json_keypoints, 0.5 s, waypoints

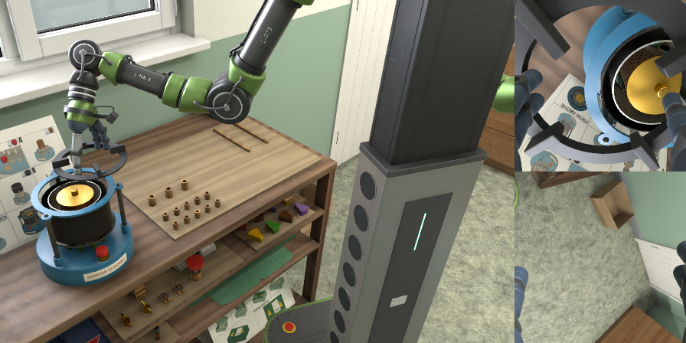R 212 -214 227, 55 3 -84, 84 5 55, 126, tips 0 -75 146, 12 74 147, -12 74 147. L 240 692 262, 0 -1 -100, -87 49 -1, 109, tips 0 67 149, 12 -59 150, -12 -59 150. Base. Camera -818 644 909, 77 -29 -57, -33 -94 3
{"right": {"points": [146.3, -217.7, 327.1, 150.7, -217.9, 186.6, 272.9, -211.0, 266.5], "thumb": [0.0, -74.9, 145.6], "index": [11.5, 73.7, 146.7], "middle": [-11.5, 73.7, 146.7]}, "left": {"points": [239.3, 693.1, 382.0, 183.5, 724.3, 261.7, 295.7, 660.5, 262.4], "thumb": [0.0, 67.1, 149.1], "index": [11.5, -59.0, 150.1], "middle": [-11.5, -59.1, 149.8]}, "base": [0.0, 0.0, 0.000]}

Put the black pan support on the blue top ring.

{"right": {"points": [146.0, -217.8, 327.0, 150.5, -217.9, 186.6, 272.6, -211.1, 266.5], "index": [11.5, 73.6, 146.8], "middle": [-11.5, 73.6, 146.8]}, "left": {"points": [176.2, 744.0, 358.2, 106.3, 764.9, 238.2, 245.9, 721.8, 238.3], "thumb": [0.0, 87.4, 139.1], "index": [11.5, -76.7, 144.6], "middle": [-11.5, -76.4, 144.3]}}
